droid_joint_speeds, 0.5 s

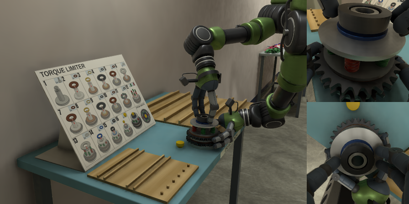R joints -55 19 66 39 -80 94, 316 235 98, 1 -1 -100, 72 -70 1, 51, tips 0 -35 145, 12 33 147, -12 34 146. L joints -67 -16 60 -87 -77 -125, 314 232 29, 53 81 -26, 84 -55 0, 101, tips 0 59 146, 12 -60 147, -12 -59 147. Torso joints 838. Base. Camera 45 1079 392, 46 -85 -28, -88 -47 0

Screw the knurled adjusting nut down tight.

[-0.12, 0.46, -0.76, -0.63, -0.76, -1.73, 0.59, 0.000, 0.000, 0.000, 0.000, 0.000, 0.000, 0.000, 0.000, 0.000, 0.00, 0.00, 0.00, 0.00, 0.00, 0.00, 0.32, 0.000, 0.000, 0.000, 0.000, 0.000, 0.000, 0.000, 0.000, 0.000, 0.000, 0.000, 0.000, 0.000]
